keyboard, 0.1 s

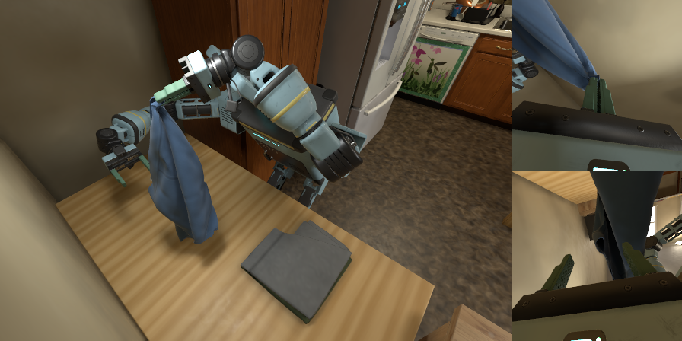R -404 583 595, 69 18 -70, 71 0 70, 83. L -211 264 511, -91 31 -27, -11 -82 -57, 3. Base. Camera 1644, -1 69 72, 100 2 0

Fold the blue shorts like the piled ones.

R> d4 r1 s6 q1 l1 x26 L> x3
